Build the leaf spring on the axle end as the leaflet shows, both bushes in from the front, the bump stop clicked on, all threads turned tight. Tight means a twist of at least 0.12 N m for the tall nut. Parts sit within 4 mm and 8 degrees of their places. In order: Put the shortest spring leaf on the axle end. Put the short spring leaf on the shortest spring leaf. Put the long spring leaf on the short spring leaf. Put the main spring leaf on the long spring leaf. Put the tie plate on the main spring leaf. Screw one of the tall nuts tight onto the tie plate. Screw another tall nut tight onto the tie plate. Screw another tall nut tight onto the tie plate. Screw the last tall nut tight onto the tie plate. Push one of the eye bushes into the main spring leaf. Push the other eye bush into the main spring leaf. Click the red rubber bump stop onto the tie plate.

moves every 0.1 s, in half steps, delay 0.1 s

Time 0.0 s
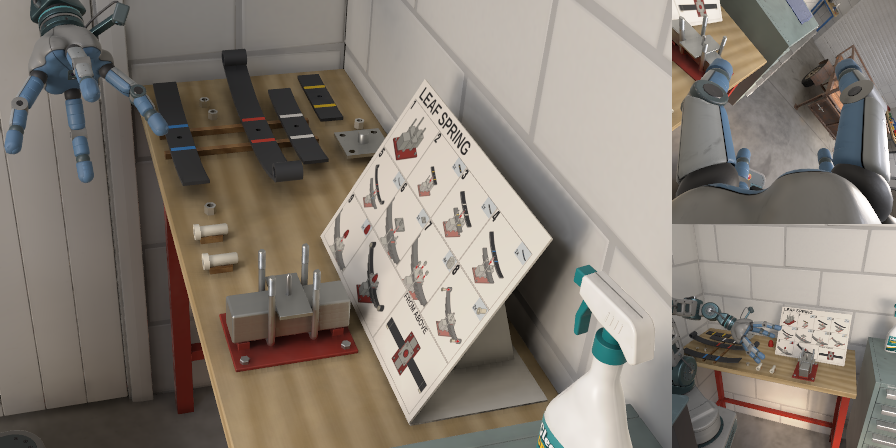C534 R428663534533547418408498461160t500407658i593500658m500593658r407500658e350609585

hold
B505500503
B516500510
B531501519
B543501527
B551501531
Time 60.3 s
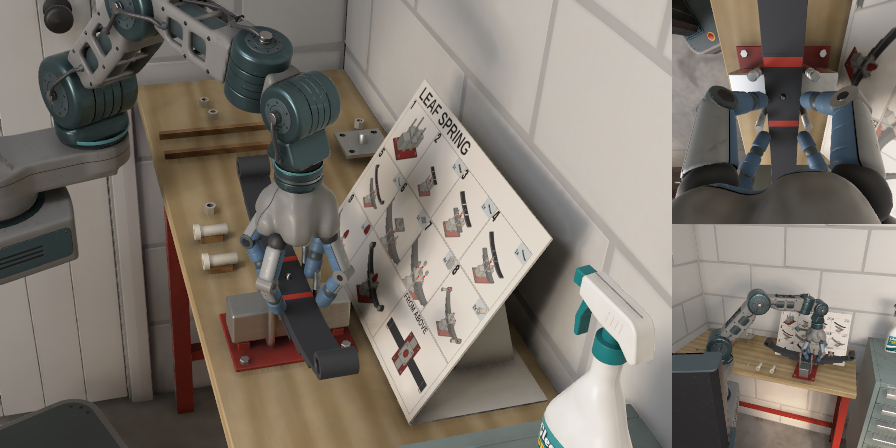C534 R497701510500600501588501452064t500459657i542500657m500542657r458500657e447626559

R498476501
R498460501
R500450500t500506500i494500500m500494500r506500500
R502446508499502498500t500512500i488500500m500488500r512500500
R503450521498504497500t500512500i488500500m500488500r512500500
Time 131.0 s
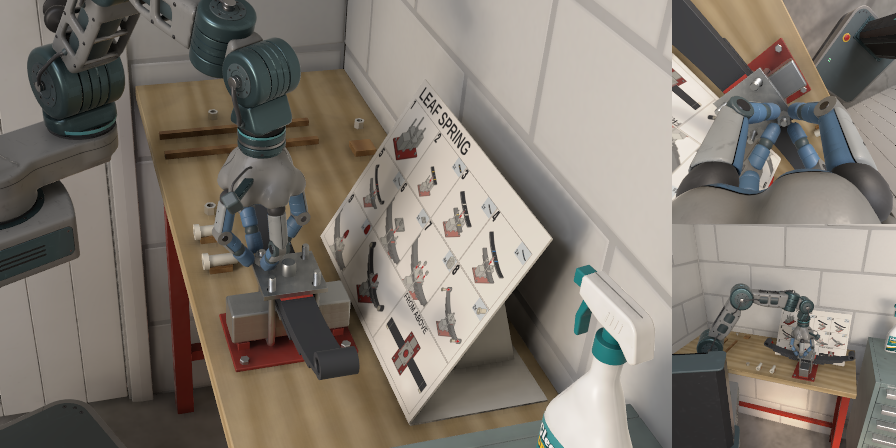C534 R485698522500600501454500589021t500480657i520500657m500520658r479500657e435620572

R500500500t500504500
Rt500506500i500500499m500500499r500500499
Rt500507496i491500495m500489494r509500495
Rt500512493i481500490m500479488r519500490
Rt500516489i475500485m500471483r526500485
Rt500516491i476500486m500473484
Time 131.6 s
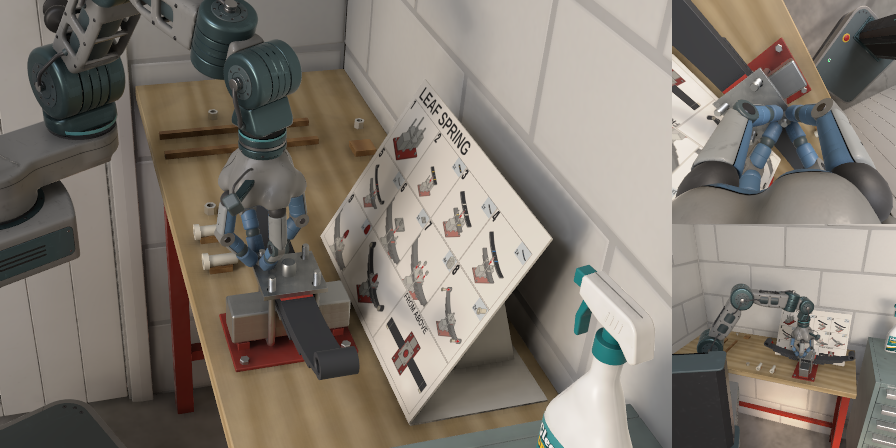C534 R485698522500600501454499589013t500485657i516500657m500517658r483500657e435620572

R500498500500524500500
R500498500498568501500
R500498500498598501500
R500498500500610500500
R500498500500612500500
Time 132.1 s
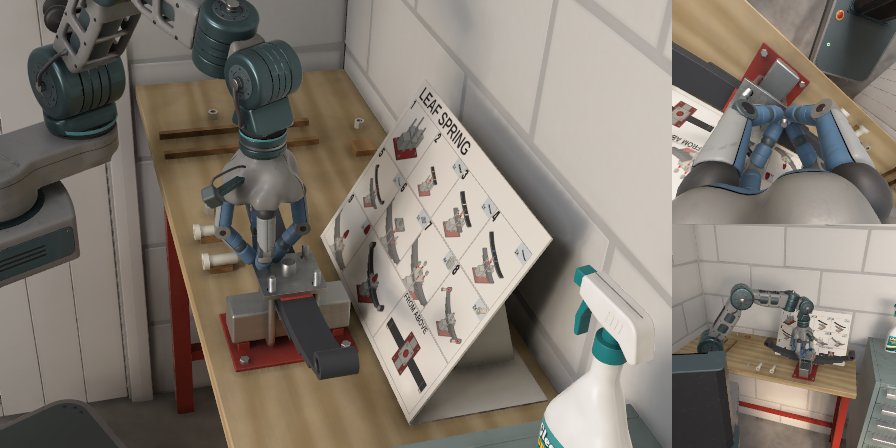C534 R485698522500600500493500600012t500485657i515500656m500516657r484500657e435620573

R500498500500612500500
R500498500500612500500e499504503
R500498500500610500500
R500498500500610500500
R502498499500612500500
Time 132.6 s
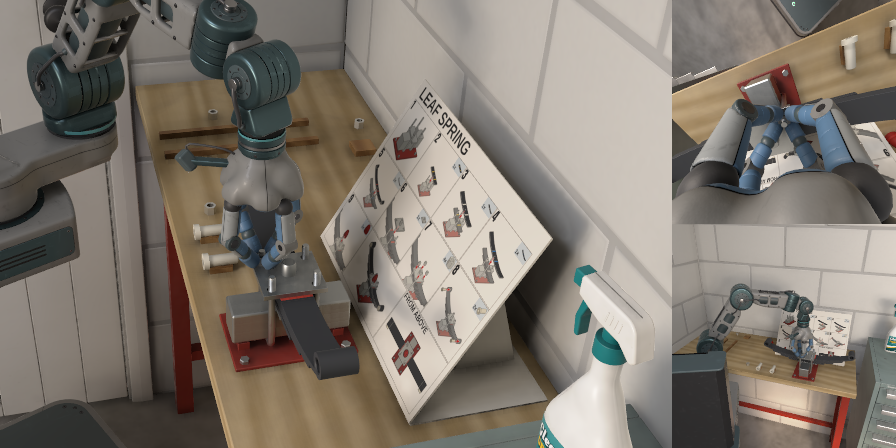C534 R485698522500600500575500566012t500485657i515500656m500516657r484500657e435620573

R502498499500612500500
R502498499498612501500
R502498499500612500500
R501498497500612500500
R501498497500610500500e503506501
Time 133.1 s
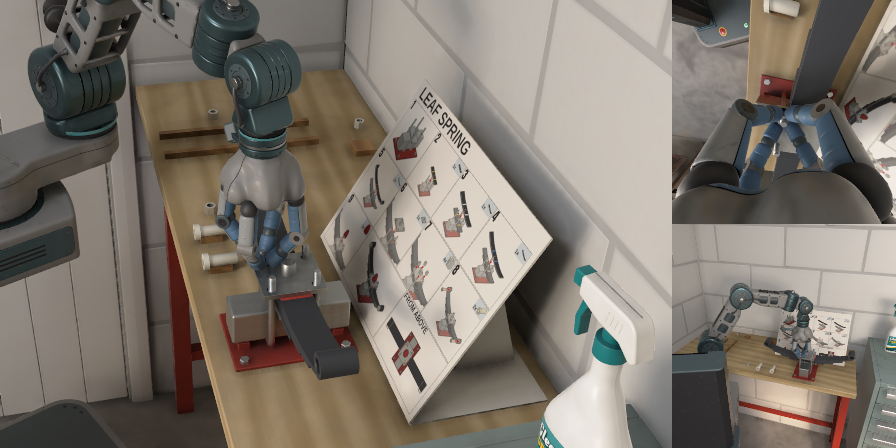C534 R485698523500600500592500461012t500485657i515500656m500516657r484500657e435620573

R501498497500612500500
R499498498500612500500
R499498498500612500500
R499498498500612500500
R499498498500612500500
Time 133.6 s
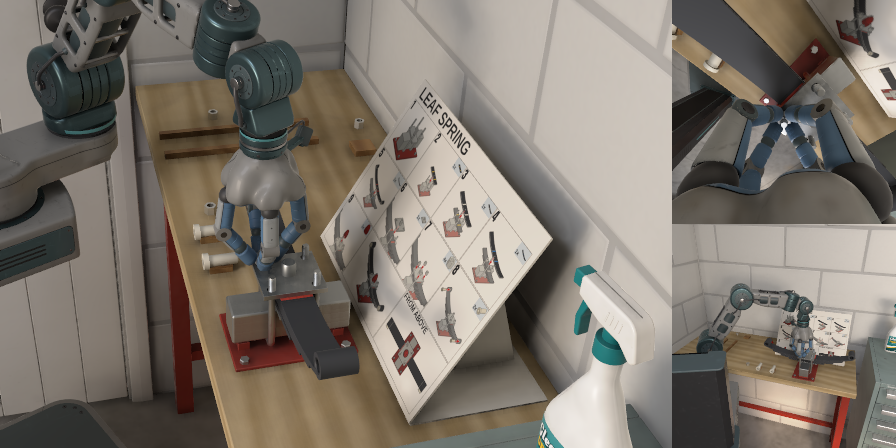C534 R485698523500600500516500401012t500485657i515500656m500516657r484500657e435620573

R499498498500600500500
R499498498500578500500
R499498498500562500500
R499498498500556500500e501506502
R499498498500556500500
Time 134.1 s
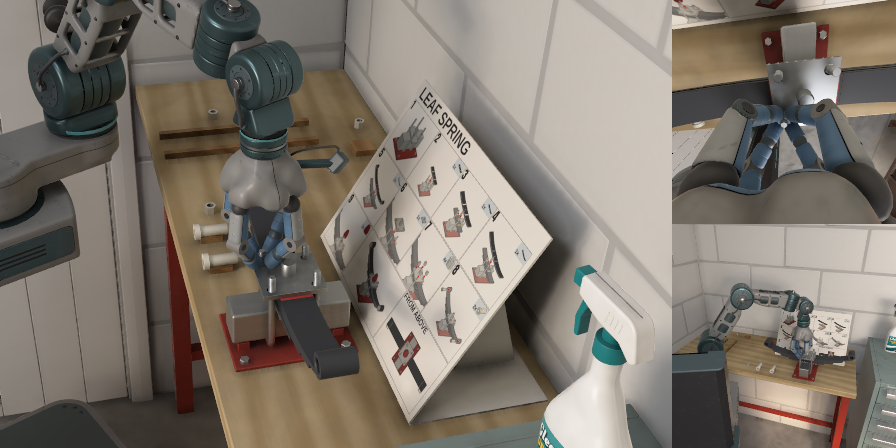C534 R485698523500600500439500421011t500485657i515500656m500516657r484500657e436620573

R499498498500556500500
R499498498500556500500
R499498498500556500500
R499498498500544500500
R497498499500522500500
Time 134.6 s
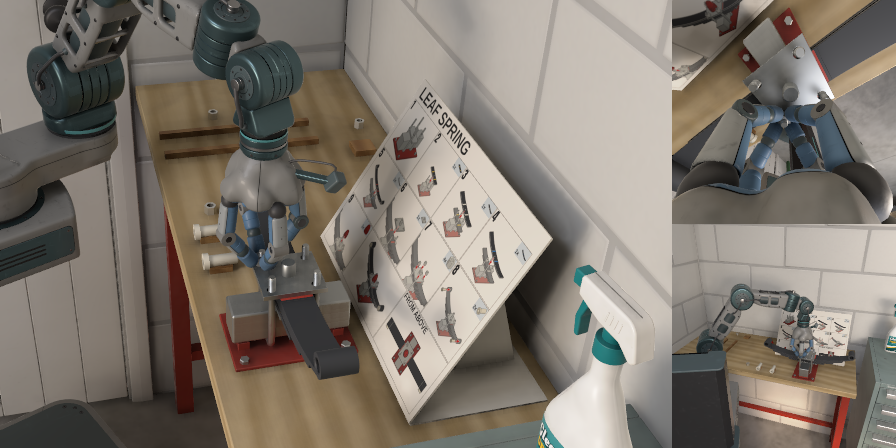C534 R485698523500600500411500455011t500485657i515500657m500516657r484500657e436621572

hold
R497498499500502500500
hold
Rt500515492i477501486r525501485
Ri477501486r525501485
Ri477501486r525501485
Ri477501486r525501485
Rt500511494i482501490m500480489r519501489
R499496498t500504498i494500497m500493497r507500497
R499494498t500499500i501500500m500501500r499500500
Rt500497500i503500500m500503500r497500500
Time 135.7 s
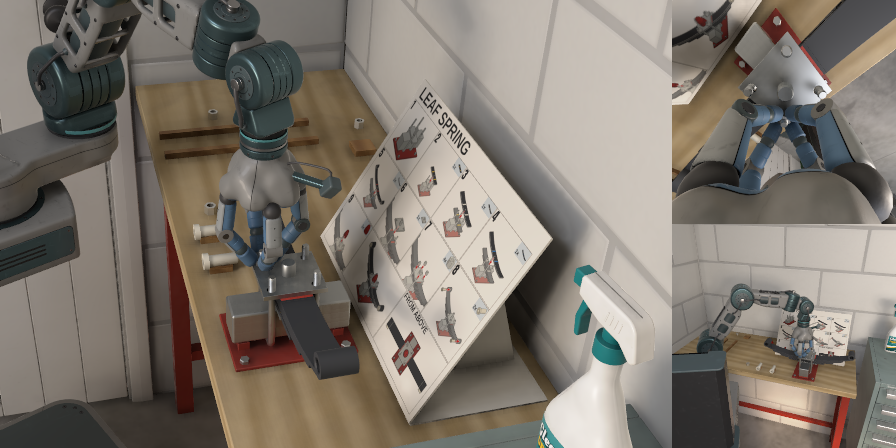C534 R485698522500600501405500469013t500485657i516500657m500516658r482500657e436621572

R498494501t500497500i503500500
Rr499500499
Ri501500500m500501500
R501502502t500499500m500502500
Rt500499500i501500500
Rt500499500
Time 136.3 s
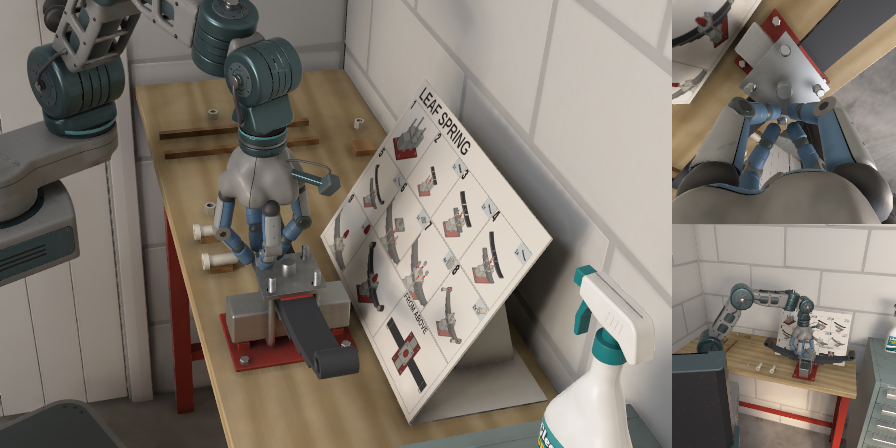C534 R485697522500600500405500469019t500481657i519500657m500519658r480500657e435620573

hold
R501502502
hold
R500500500r500500501
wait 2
R500484500
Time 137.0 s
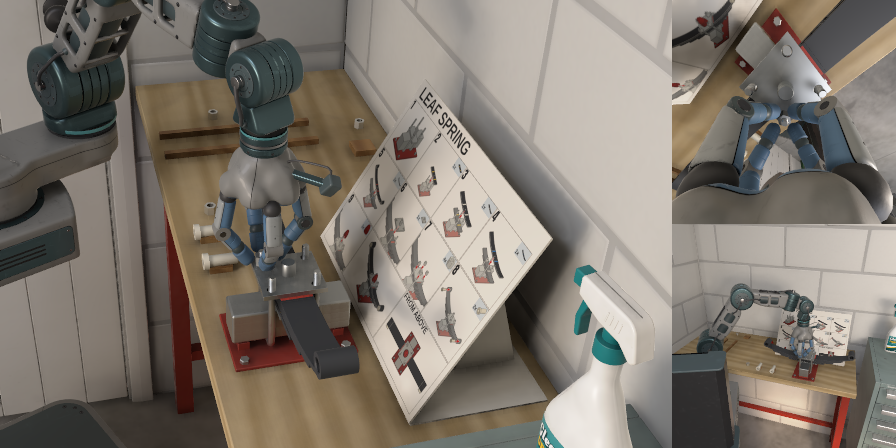C534 R485698523500600500405500469021t500480657i520500657m500520658r479500658e436620573

R499466503t500496501i504500501m500504500r496500500
R494454513496496498500
R488450528494490494500t500497500
R476450559485482486500i502500500m500501500r499500500
R463454585477474476500
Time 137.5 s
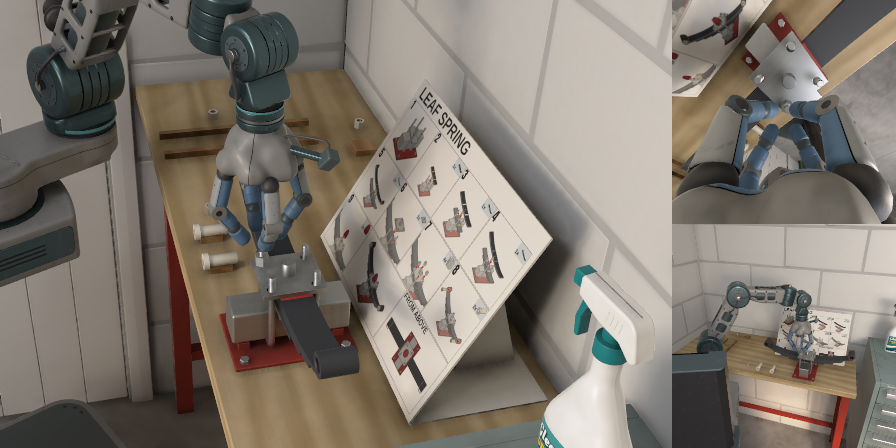C534 R484689525502600498406501466028t500477658i523500658m500524658r476500658e432617577

R454462609472468470500
R452470617470462471500
R452480617477458481500
R453486616488456491500
R459492611497456502500
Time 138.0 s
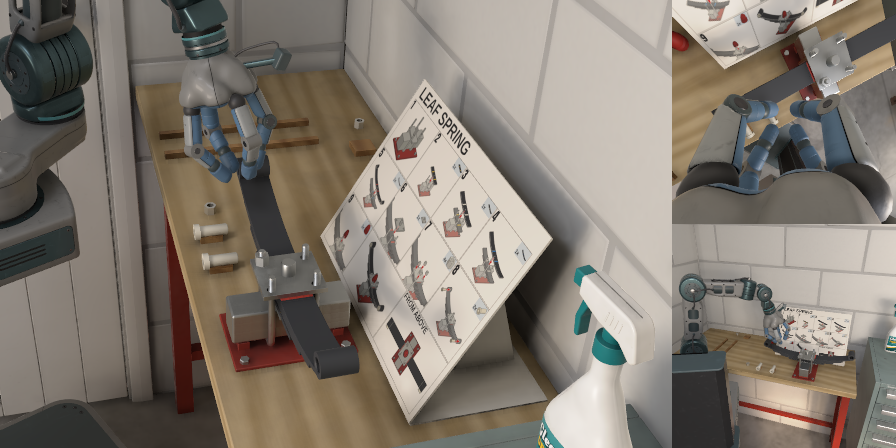C534 R474680552528594480422510438028t500476657i524500658m500524658r476500658e398609606

R464498606499454510500
R464504610501450513500
R463512617501448513500
R465518621499446510500
R465524621498444505500
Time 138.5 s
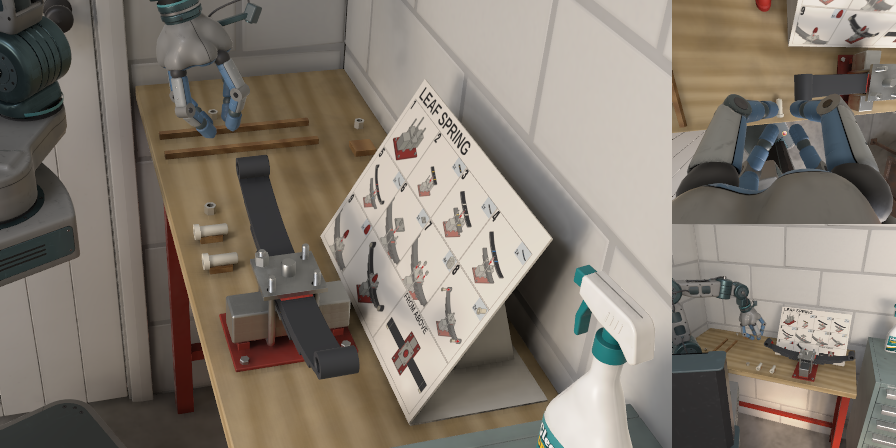C534 R464680582529595491456505410028t500476657i524500658m500524658r476500658e378609614

R465532621497444499500
R467536620497444495500
R467536613498448492500
R471534604499452489500
R473536603500456491500
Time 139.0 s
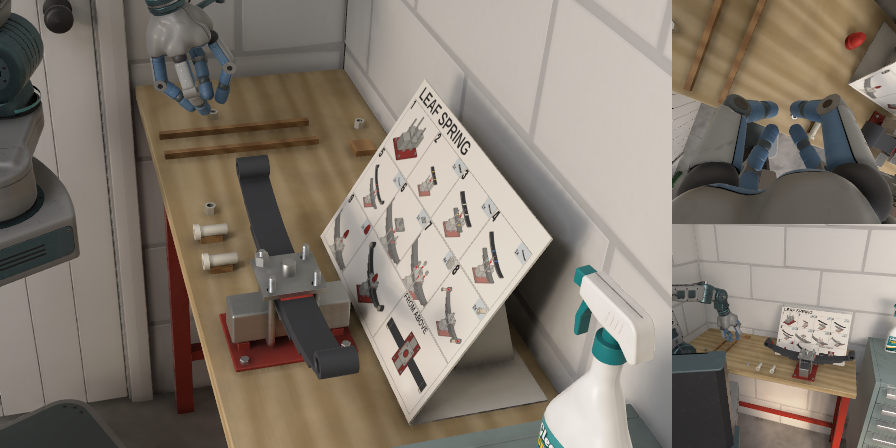C534 R455688614532595502505501400028t500476657i524500658m500524658r476500658e364609612

R472540605502456495500
R473546610504456495500
R474546609506458494500
R477544601506466494500
R482542586504472495500
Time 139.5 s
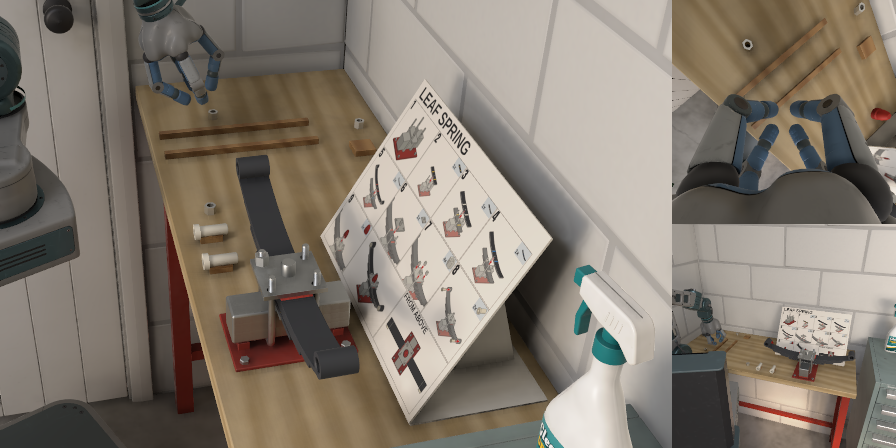C534 R448699643534592517544500410028t500476657i524500658m500524658r476500658e365608610

R488538569502480496500
R495534551501486497500
R499530535499490498500e523508524
R503526521499494498500
R503514510
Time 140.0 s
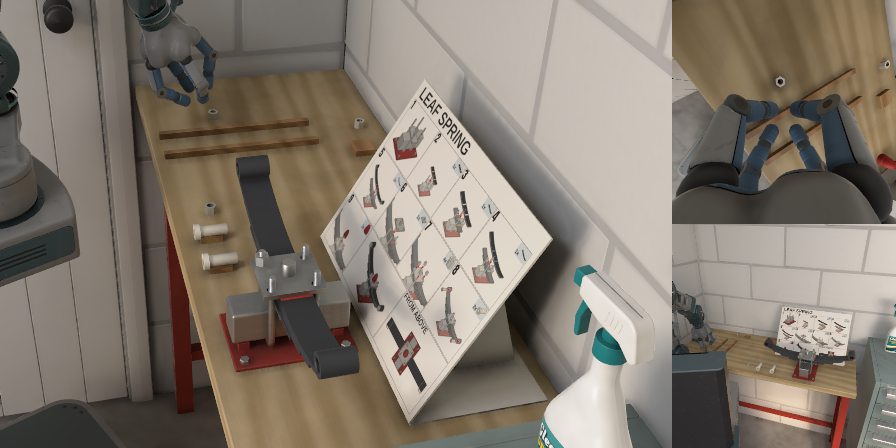C534 R445709660533591524559499419028t500476657i524500658m500524658r476500658e372609614

hold
R502500499
hold
hold
hold
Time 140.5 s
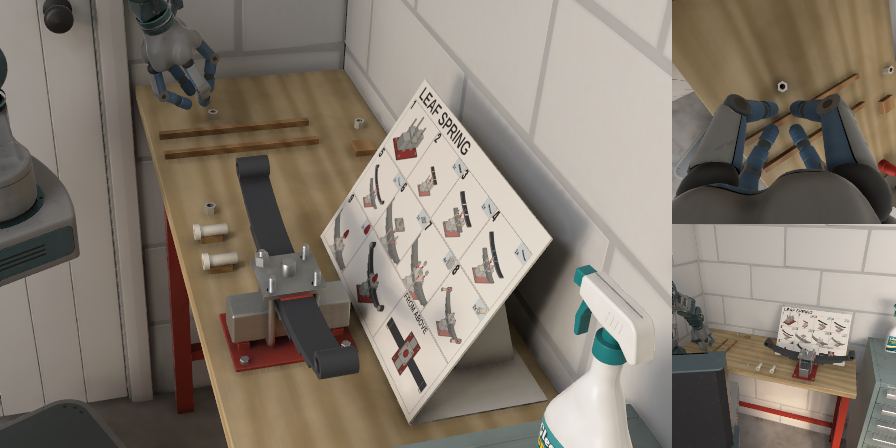C534 R445711662534591524560499420028t500476657i524500658m500524658r476500658e374610616

hold
hold
R499498498
hold
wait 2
R507502512498500504500
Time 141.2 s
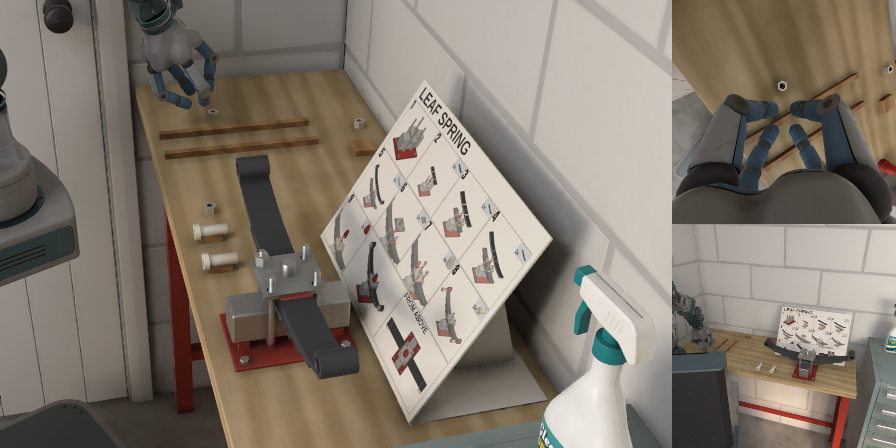C534 R445711661534591524560499420028t500476657i524500658m500524658r476500658e373609615

R514506524495500507500
R521510532487500517500
R522512536481500527500
R521514534478500533500
R519518529478502533500
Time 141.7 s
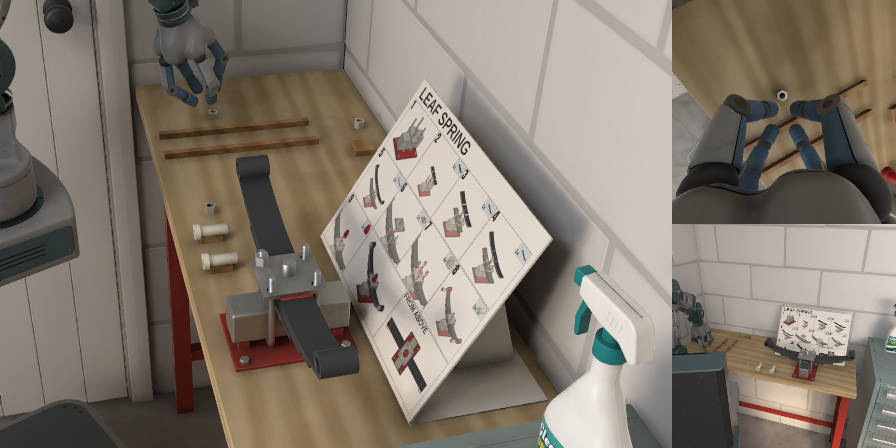C534 R448713667523596516560499420028t500476657i524500658m500524658r476500658e384612623

R515522522479500528500
R512526516484500521500
R507528512493500511500
R504526507
R501522502501500502500
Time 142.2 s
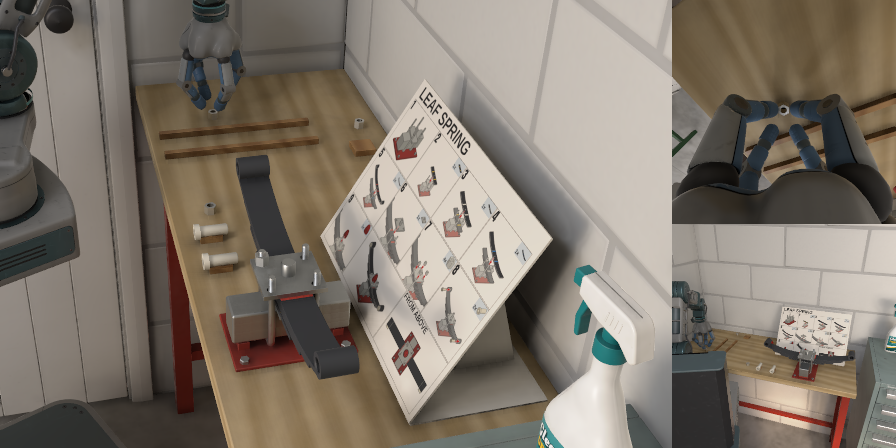C534 R452719673501600499560499420028t500476657i524500658m500524658r476500658e401619634

R500522500
R500520500
R500518500
R500510500
hold
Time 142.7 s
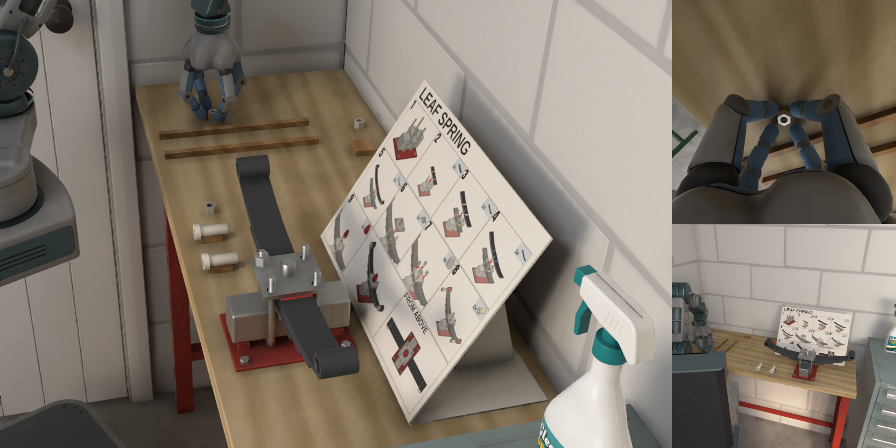C534 R452725673500600500560500420028t500476657i524500658m500524658r476500658e404621636

hold
Rt500505500i495500500m500494500r506500500
hold
Rt500505500i495500500m500494500r506500500
Rt500505500i495500500m500494500r506500500
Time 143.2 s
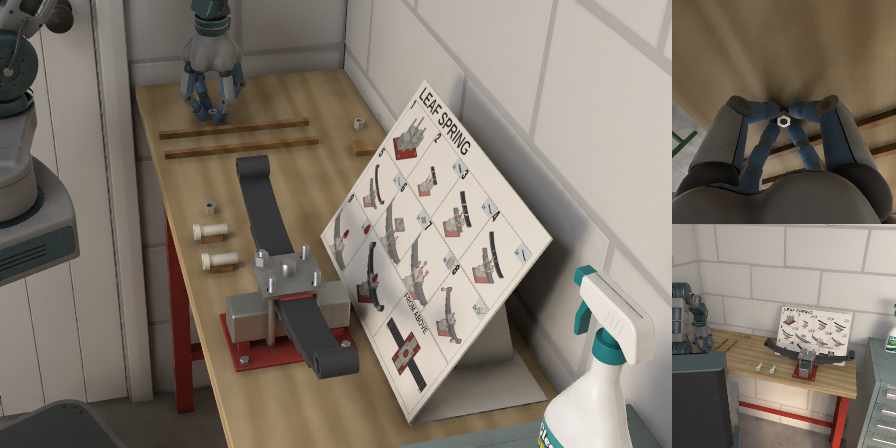C534 R452725673500600500560500420021t500480657i521500658m500520658r480500658e404621636

Rt500505500i495500500m500494500r506500500
Rt500501500i495500500m500497500r503500500
Rt500503498i495500497m500494497r506500497
Rt500509494i486500492m500485491r515500491
Rt500515492i479500487m500478486r522500486
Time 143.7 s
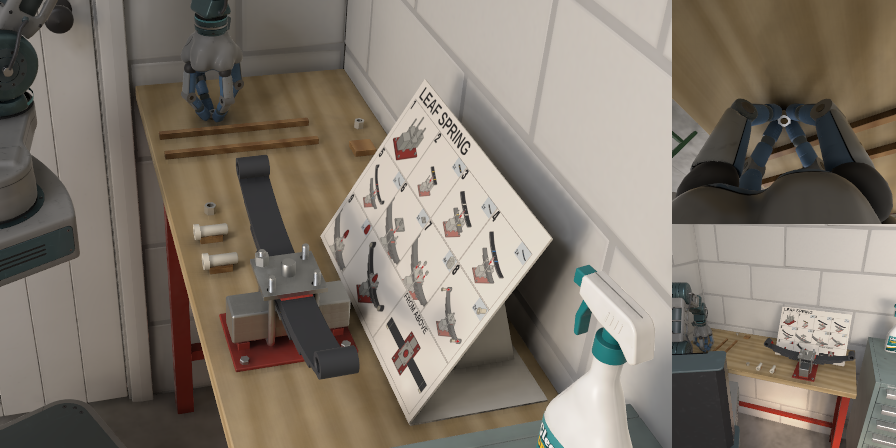C534 R452725673500600500560500420015t500483658i518500658m500517659r483500659e404621636

Rt500515492i478500487m500477486r523500486
Rt500514493
hold
hold
R500488500
R502474499
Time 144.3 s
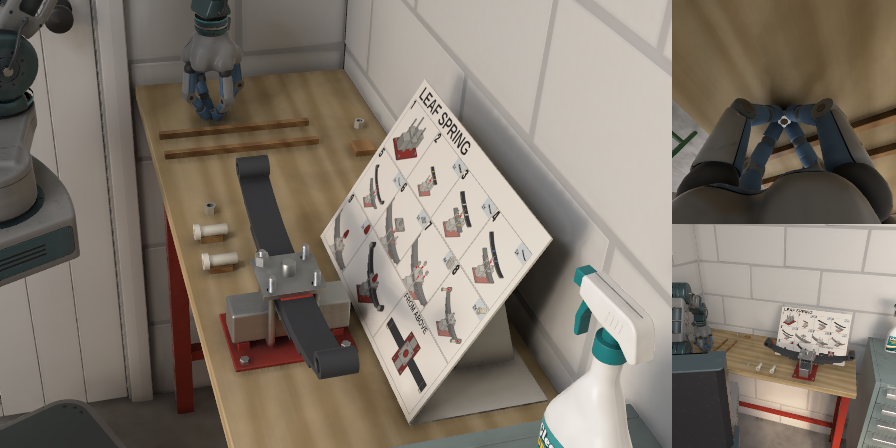C534 R452725673500600500560500420012t500484657i516500657m500515657r485500657e404621636

R502462496499498498500
R504458491501494497500
R513450470503486489500
R523444443502476478500
R528442424499468466500
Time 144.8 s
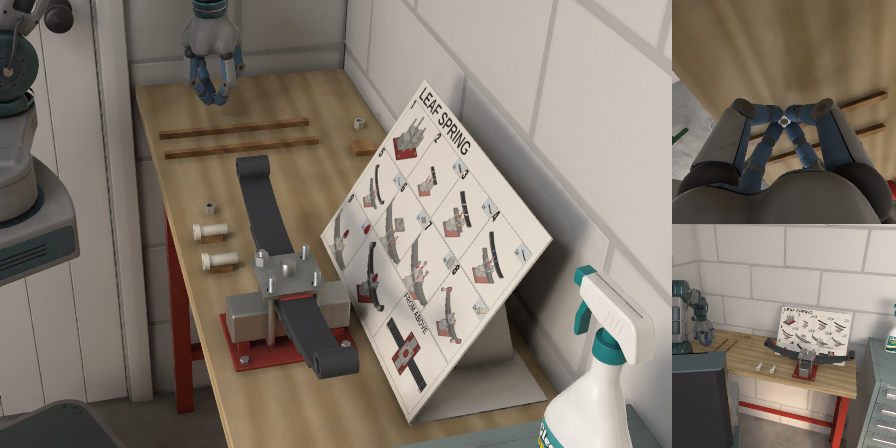C534 R454714668506600501565497424012t500484657i516500657m500515657r485500657e399617631

R534444414494462457500
R540446404487456457500
R544448395477452463500
R548450390468448479500
R550450389463444496500
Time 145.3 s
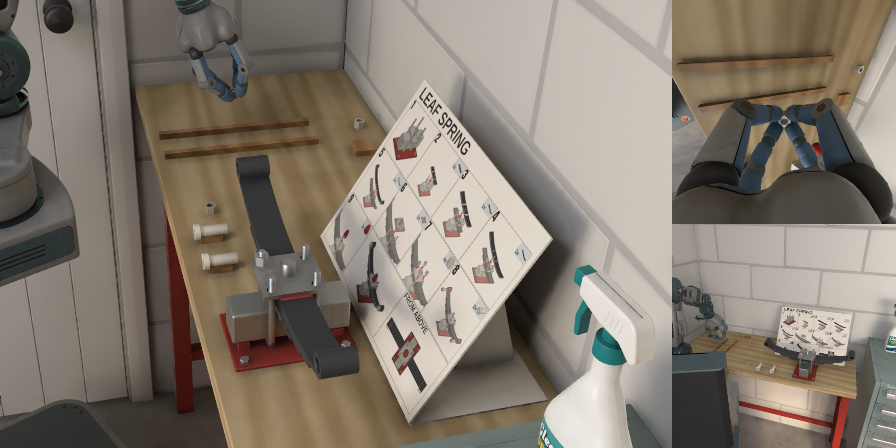C534 R464699644538592500583466456012t500484657i516500657m500515657r485500657e381609618

R551452388461442504500
R553454387460440507500
R550456386459436509500
R550460386460434514500
R549464385459434517500
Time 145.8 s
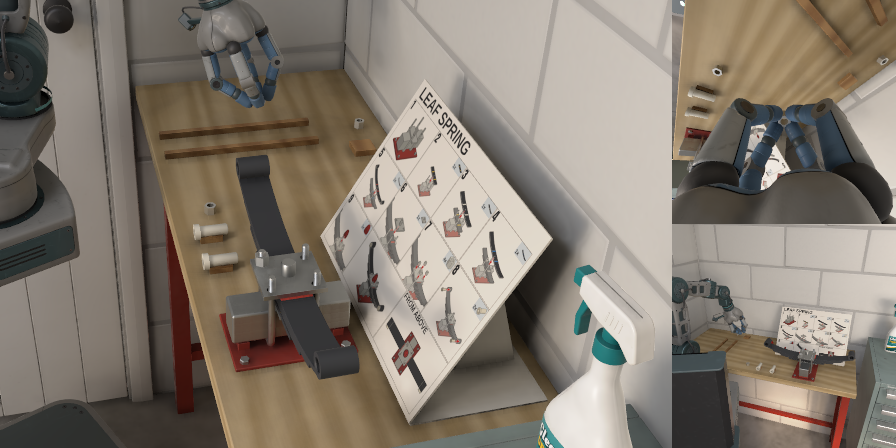C534 R477687614537592489592466520012t500484657i516500657m500515657r485500657e384608613

R548466383459434517500
R545472380462432517500
R542478380463432521500
R540484376464434522500
R540490376465436524500
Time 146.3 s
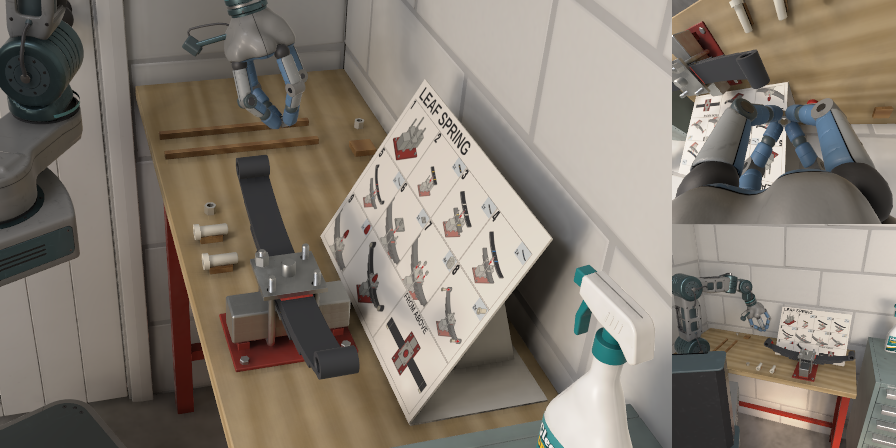C534 R488679585532592479569493572012t500484657i516500657m500515657r485500657e397608610

R536498374467438523500e569510472
R532506374470438524500
R527510374476440527500
R529514373485444529500
R529520378503450533500
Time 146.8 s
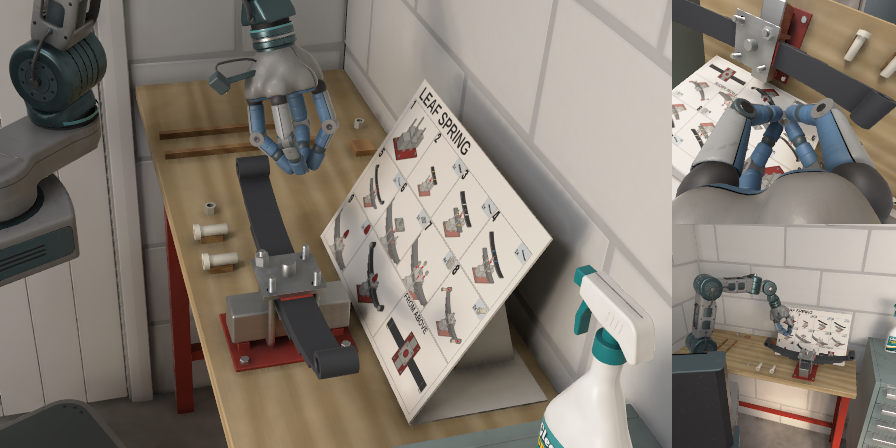C534 R497679551525592471517526595012t500484657i516500657m500515657r485500657e416611600

R526522384518454536500
R521524391526460534500
R518526402529466527500
R511524422524474518500
R509524439516482512500
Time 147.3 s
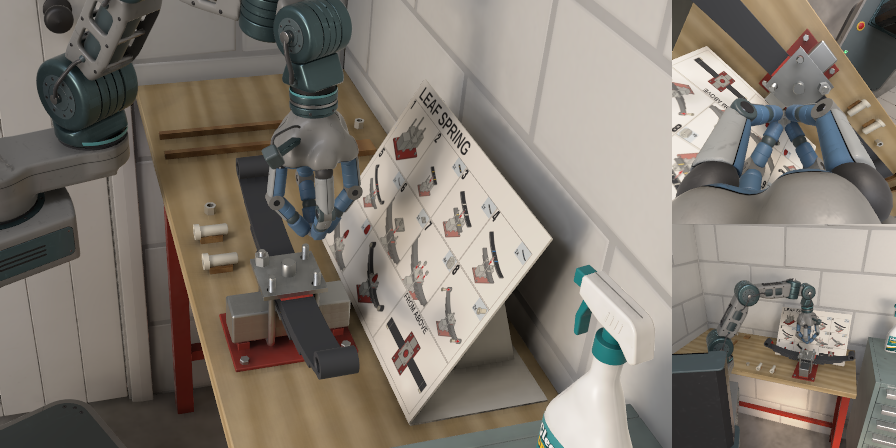C534 R503686520503600494470507595012t500484657i516500657m500515657r485500657e443618572

R506524462509488504500
R503522477504490500500
R501514490
R501504497
hold
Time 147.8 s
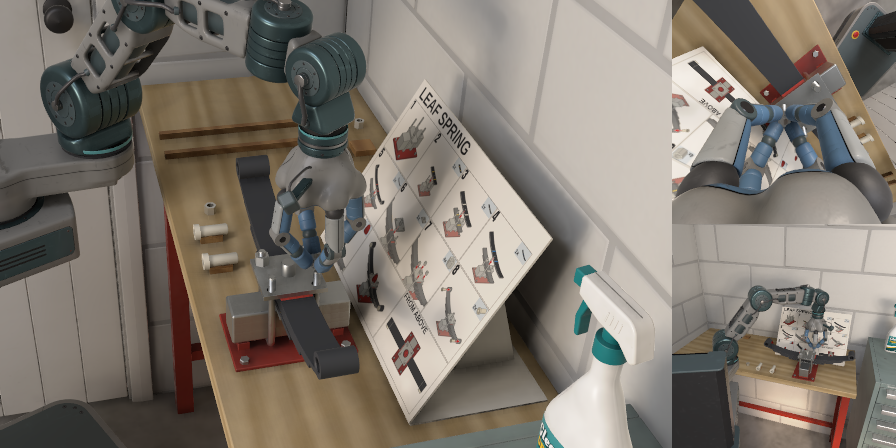C534 R504691513500600500461500592012t500484657i516500657m500515657r485500657e449623559

hold
R499500498
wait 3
R500500500500498500500
R500500500500488500500
R501502502500476500500
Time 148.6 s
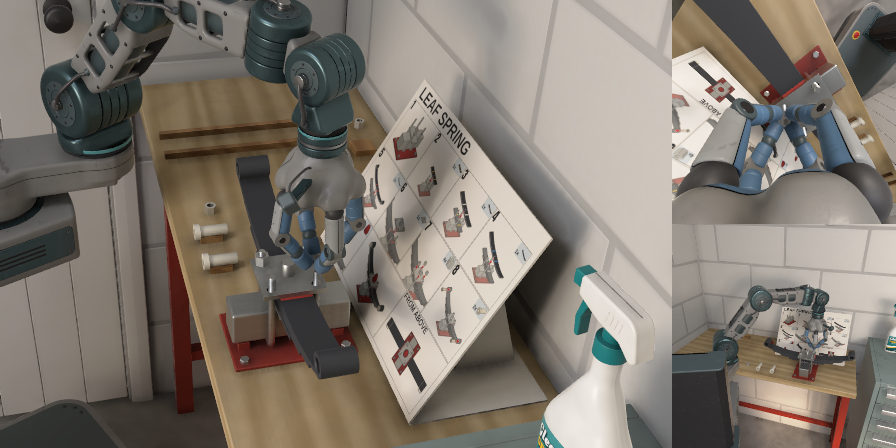C534 R504691512500600500460500592012t500484657i516500657m500515657r485500657e449623559

R501502502500470500500e502506503
R500504500498470501500
R500506500498480501500
R500508500
R500510500
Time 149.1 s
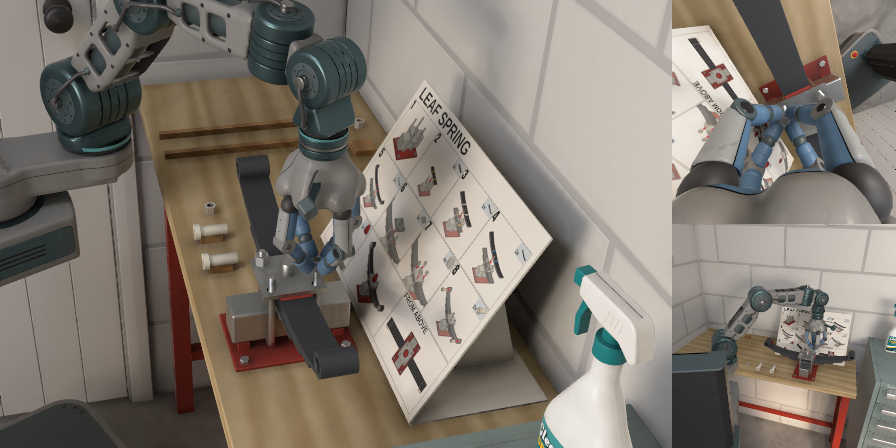C534 R504692512500600500441500581012t500484657i516500657m500515657r485500657e449624559

R500510500t500513494i478499488r522499487
R500510500i478499487r522499487
R500510500
R500510500t500513493i478499487r522499487
R500510500i478499487r522499487
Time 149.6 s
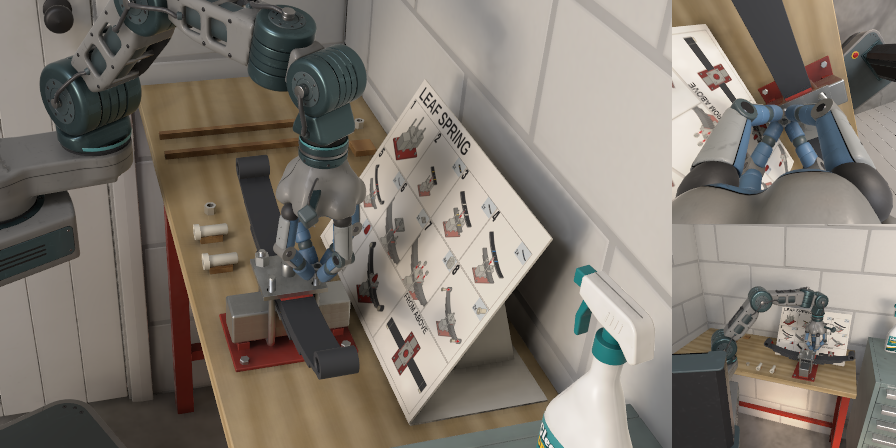C534 R504695512500600500441500581012t500484657i516500657m500515657r485500657e450624560

R500510500i478499487r522499487
R500510500i478499487r522499487
Ri478499487r522499487
Ri478499487r522499486
Ri478499487r522499486
Ri478499487r522499486
Ri478499487r522499487
R500500500500522500500i478499487r522499487
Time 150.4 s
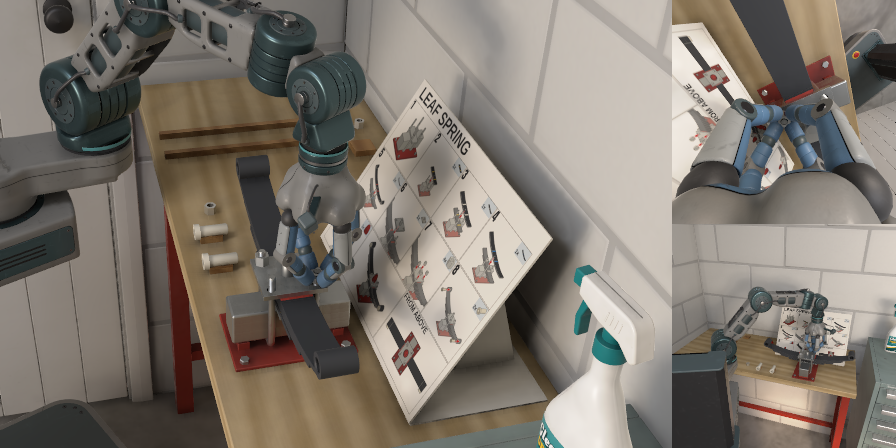C534 R504697513500600500441500581012t500484657i516500657m500515657r485500657e450625559

R500500500500564500500i478499487r522499487
R499502498500596500500i478499487r522499487
R499502498500606500500i478499487r522499487
R499500498500608500500i478498487r522498487
R499500498500608500500i478498487r522498487
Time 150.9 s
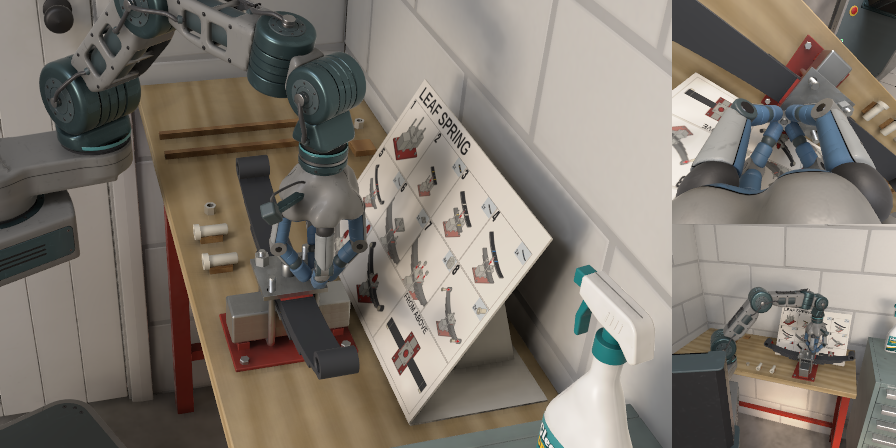C534 R504697512500600500496500600012t500484657i516500657m500515657r485500657e450625559

R499502498500608500500i478498487r522498487
R500502500500608500500i478498487r522498487e503510501
R500500500500608500500i478498487r522498487
R500502500500608500500i478498487r522498487
R500502500500608500500i478498487r522498487
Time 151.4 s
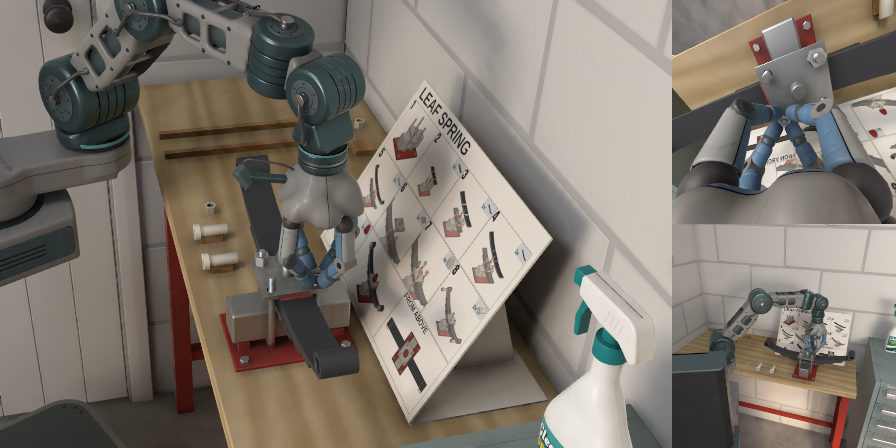C534 R504697512500600500581500558012t500484657i516500657m500515657r485500657e450626560

R500500500500606500500i478498487r522498487
R500502500500606500500i478498487r522498487
R500502500500608500500i478498487r522498487
R500500500500608500500i478498487r522498487
R500502500500608500500i478498487r522498487
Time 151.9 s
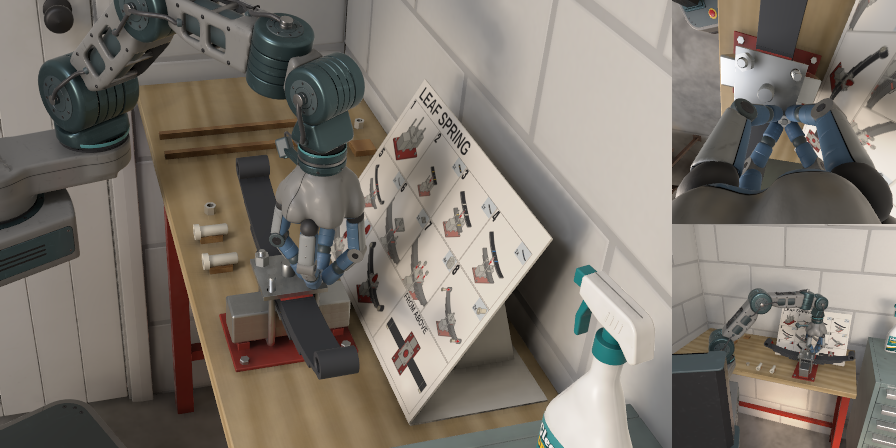C534 R504697512500600500597500474012t500484657i516500657m500515657r485500657e450627560

R500502500500606500500i478498487r522498487e503510501
R500500500500606500500i478498487r522498487
R500502500500608500500i478498487r522498487
R500502500500608500500i478498487r522498487
R500502500500608500500i478498487r522498487
